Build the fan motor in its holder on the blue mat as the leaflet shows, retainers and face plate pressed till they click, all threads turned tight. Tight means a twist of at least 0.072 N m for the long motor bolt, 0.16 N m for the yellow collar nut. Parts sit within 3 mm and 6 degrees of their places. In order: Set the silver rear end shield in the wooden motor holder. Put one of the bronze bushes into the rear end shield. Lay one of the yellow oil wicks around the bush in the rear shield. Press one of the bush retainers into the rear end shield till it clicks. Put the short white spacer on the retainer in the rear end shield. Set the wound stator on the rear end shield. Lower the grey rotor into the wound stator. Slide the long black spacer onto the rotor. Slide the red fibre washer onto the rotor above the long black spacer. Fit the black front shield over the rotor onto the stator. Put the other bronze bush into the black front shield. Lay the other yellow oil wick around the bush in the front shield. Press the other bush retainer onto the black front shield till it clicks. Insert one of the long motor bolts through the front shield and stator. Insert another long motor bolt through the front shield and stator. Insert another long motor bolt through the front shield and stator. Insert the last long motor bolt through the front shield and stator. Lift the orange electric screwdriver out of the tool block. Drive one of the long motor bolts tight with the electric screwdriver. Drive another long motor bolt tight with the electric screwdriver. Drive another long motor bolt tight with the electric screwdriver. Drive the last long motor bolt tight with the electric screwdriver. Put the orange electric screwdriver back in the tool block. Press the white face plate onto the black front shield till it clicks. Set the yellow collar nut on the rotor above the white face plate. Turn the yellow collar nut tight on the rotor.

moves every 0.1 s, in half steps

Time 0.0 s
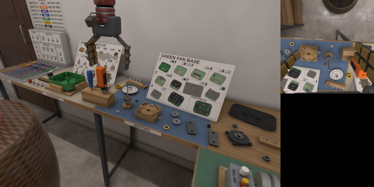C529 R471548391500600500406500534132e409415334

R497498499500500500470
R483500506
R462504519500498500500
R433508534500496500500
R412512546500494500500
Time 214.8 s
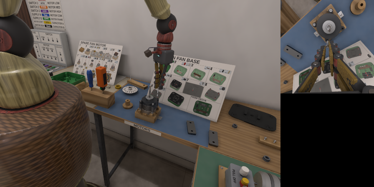C529 R526579417500600500452500587007e461434385

hold
R497500499499500498500
R497504499497498497500
R496508499497500497500
R498508501497500497500
R498508501
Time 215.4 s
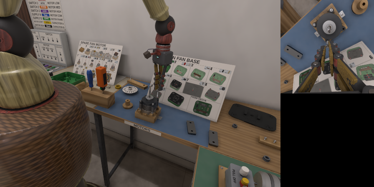C529 R526581417501600498451502587007e461435386

R497504499
R497502497
hold
hold
hold
R497498499
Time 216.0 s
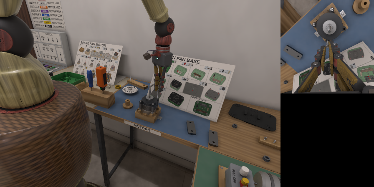C529 R526582417502600498451503587007e462435386

R497504499
R497508499
R497510499
R497508499
R496508499
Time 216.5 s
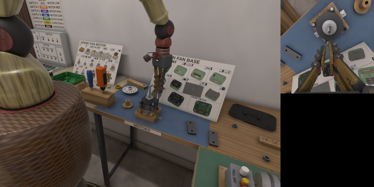C529 R526585417502600498451503587007e463437387

R496508499
R497508499
R497508499
R497508499
R497510499
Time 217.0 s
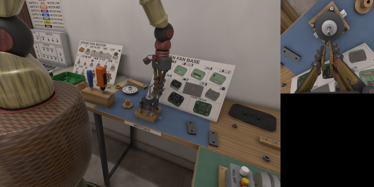C529 R526588417502600498451503587007e464438387

R497510499
R497508499
R497508499
R497508499
R497508499
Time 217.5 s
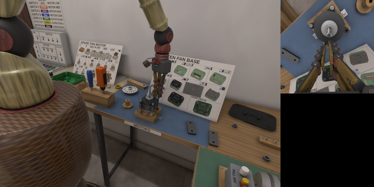C529 R526591417502600498451503587007e466440388

R497506499
hold
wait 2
R497496499500500500509
R497494499
hold
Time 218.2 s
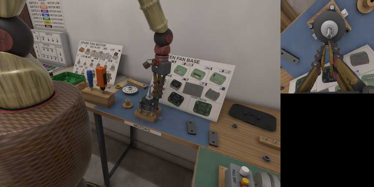C529 R526592417502600498451503587007e466441389

hold
hold
hold
hold
hold
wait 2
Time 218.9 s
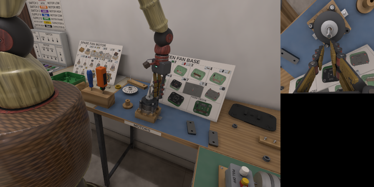C529 R526592417502600498451503587017e466441389

R492476509502496499504
R487456523502494499500
R476454556500488500500
R462472584500484500500
R456490603500482500500
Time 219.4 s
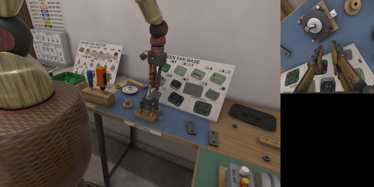C529 R521585430502600498443503582021e461437392

R455500607500482500500
R455506607501482502500
R453506606503482501500
R455508605503482501500
R453508606503482501500
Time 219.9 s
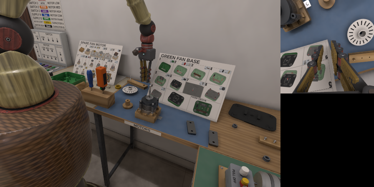C529 R510587458502600498431503572021e456441406

R453510608503482501500
R453508606503482501500
R455508605503482501500
R455508605503482501500
R455510605503482501500
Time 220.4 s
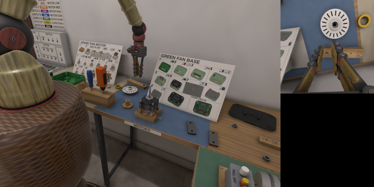C529 R498590485501600498421502561021e452448421

R455510607503482501500
R455512605503482501500
R456514603503482501500
R460516591503482501500
R468520576503486501500
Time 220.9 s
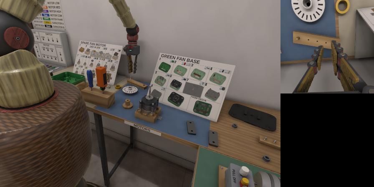C529 R487595511501600499412501547021e448460436

R477524552503490501500
R488522533504492501500
R494512515
hold
hold
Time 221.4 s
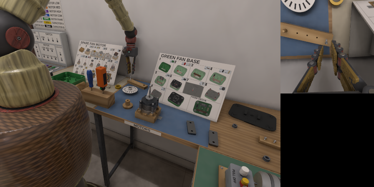C529 R484599517500600500410500543021e447466441

R501498496500500500500
hold
hold
R499508496
R500518494
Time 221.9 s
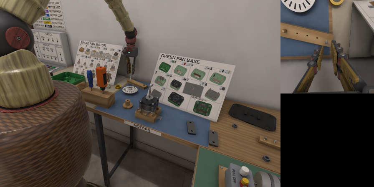C529 R484600517500600500410500543021e447466441

R499524492
R501520496
R499514498
R499506498
hold
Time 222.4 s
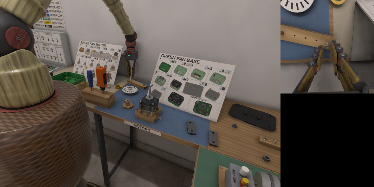C529 R485605516500600500410500543020e447469442

hold
R499496498
R499498498500500500486
hold
hold
hold
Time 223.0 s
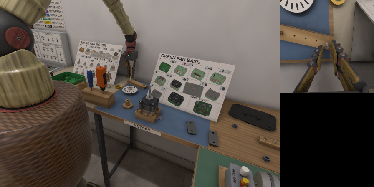C529 R484605516500600500410500543021e447469442

hold
hold
hold
hold
R499496498500500500497
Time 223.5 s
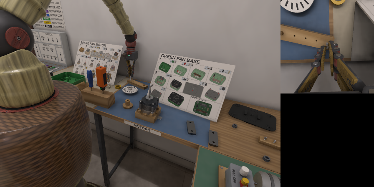C529 R484605516500600500410500543008e447469442

hold
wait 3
R501496497
hold
R503496497
R501496496
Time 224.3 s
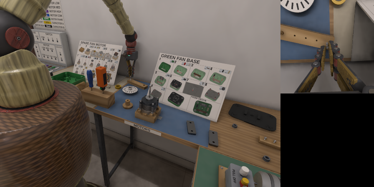C529 R485605516500600500410500543007e448469442

hold
hold
hold
R499492498
R499486498
R499480498
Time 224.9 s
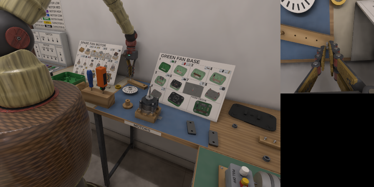C529 R485604516500600500410500543007e447468442

R499478498
R499474498
R499472498
R502458493
R505446482
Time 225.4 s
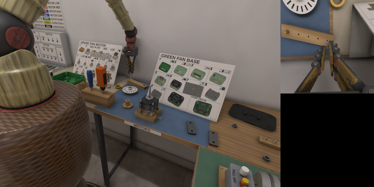C529 R485596516500600500410500543007e447464440

R514440451
R521450417
R528462394
R530472387
R530480387
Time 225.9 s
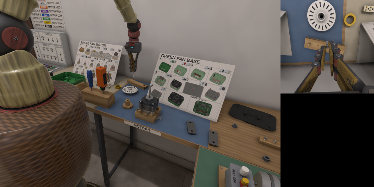C529 R491586493500600501410500543007e448450426

R531484389
R530486387
R530486387
R530486385
R530486387
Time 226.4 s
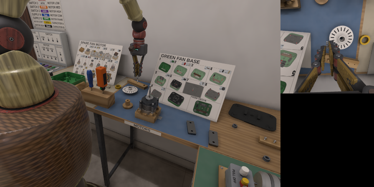C529 R499583465500600501410500543007e450440410

R530486387
R530486387
R528486388
R530486391
R526486401
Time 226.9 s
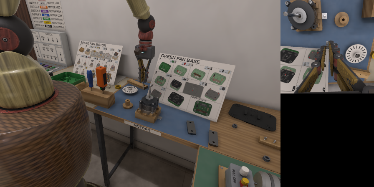C529 R507581437500600501410500543007e452433395

R523490415
R516492434
R510492455
R505494475
hold
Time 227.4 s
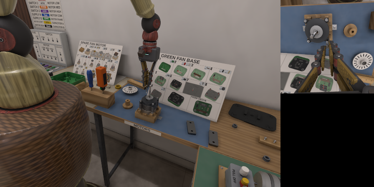C529 R511579424500600500410500543007e453431387

hold
hold
hold
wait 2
R496496499
hold
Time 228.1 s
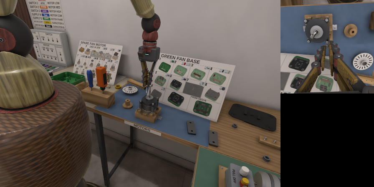C529 R511579425500600500410500543007e453431387

hold
hold
R497500499
R497506499
R496508499
R496508499
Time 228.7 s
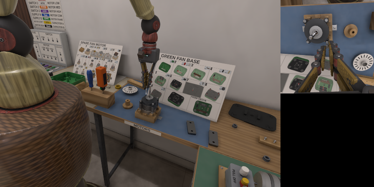C529 R511581425500600500410500543007e453431388

R496506499
R497506497
hold
R497498499
hold
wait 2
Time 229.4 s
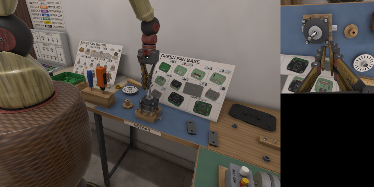C529 R510583425500600500410500543007e454432388

R497498499
R497504499
R497508499
R497510499
R497508499
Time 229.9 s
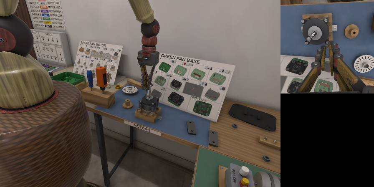C529 R511585425500600500410500543007e455433389

R497508497
R497508497
R497510497
R497510499
R497510499
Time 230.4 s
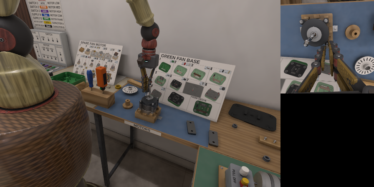C529 R510588425500600500410500543007e456435390

R497508499
R497508499
R497508499
R497508499
R497508499
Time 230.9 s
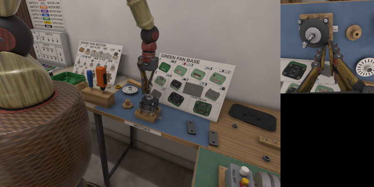C529 R510591425500600500410500543007e458437391

R497508499
R497506499
R497502499
hold
hold
hold
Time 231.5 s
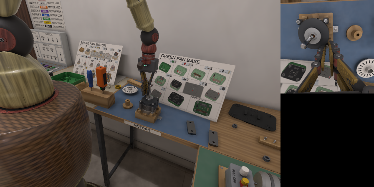C529 R510593425500600500410500543007e459438392

R497496499502500499509
hold
R497494499
hold
hold
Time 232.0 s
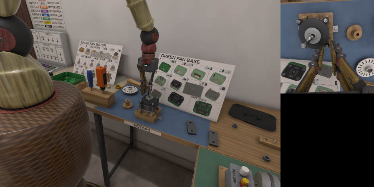C529 R510592425500600500410500543016e459437391

hold
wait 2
R496474499500508500540
R494450500500518500540
R486428502500530500540
R475426502500536500540
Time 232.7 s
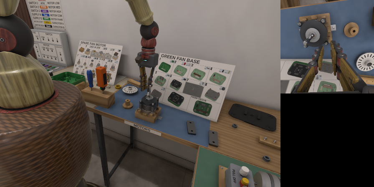C529 R509584425500600500415500553021e454433389

R464428505500538500540
R454436507498538501536
R447442511499540503500
R440450511501540502500
R434456511501540502500
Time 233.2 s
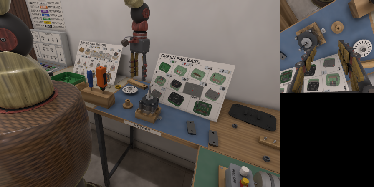C529 R498569427500600500438500579064e440423383

R430460512500540500500
R429464515500540500500
R427468514501538502500
R428470513501538502500
R428470513501538502500
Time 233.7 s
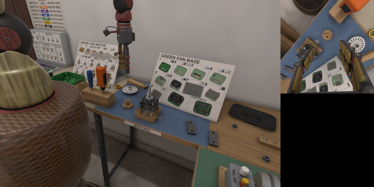C529 R480561431501600500469500595064e427418377

R428472513501540502500
R427472514501540502500
R427474514501538502500
R427476514501538502500
R427480514501538504500
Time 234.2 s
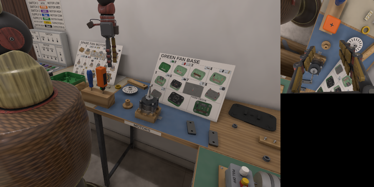C529 R462554434502600500503500600064e416415371

R431484514501538504500
R444496510501532502500
R460508507501524502500
R480508502
R494502500501504502500
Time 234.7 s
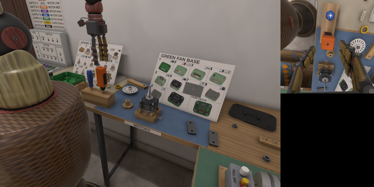C529 R450554437501600500527500596064e413414369

hold
hold
hold
hold
R501498497
R503498497
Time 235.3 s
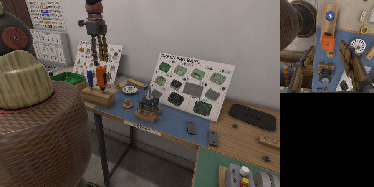C529 R449554437501600500528500596064e413414369

hold
hold
hold
R497520499500512500500
R496546501500522500500
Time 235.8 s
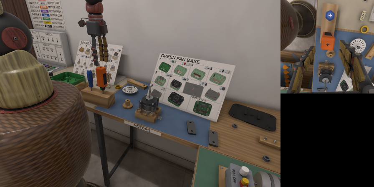C529 R450555437501600500530500595064e413414370

R498568501500522500500
R500570500500518500500
R499560498
R499544498
R499526496
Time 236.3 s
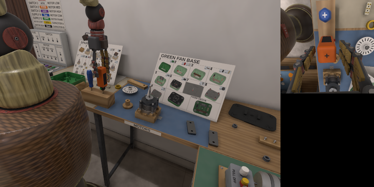C529 R449572438500600499542501591064e419419381

R501512496
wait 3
R499498498500500500460
R499498498500500500460
R499498498500500500460
hold
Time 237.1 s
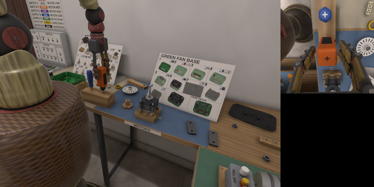C529 R449574438500600500542500591064e420420383

hold
R501496496501500502460
R501496496501500502460
R501496497500500500460
R499498498500500500490
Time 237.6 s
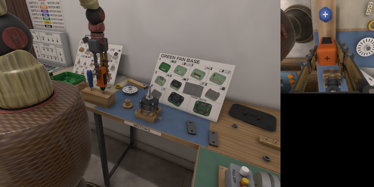C529 R449574437500600500542500591041e420420383

R499498498500500500490
R499498498502500499490
hold
hold
R502498499
